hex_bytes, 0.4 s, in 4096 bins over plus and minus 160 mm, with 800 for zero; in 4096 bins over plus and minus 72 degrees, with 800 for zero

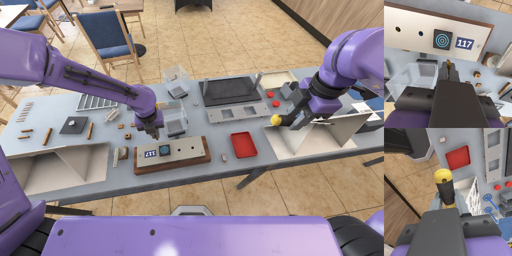R 300 365 259, 0 100 0, 0 0 100, 32. L -150 536 313, 1 100 0, -98 1 -17, 7. Base. Head 0 57. Camera 683, 0 84 54, 100 0 0

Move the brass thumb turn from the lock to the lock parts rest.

800800800800800800C41594C178067FB80380EFFF800800800800800
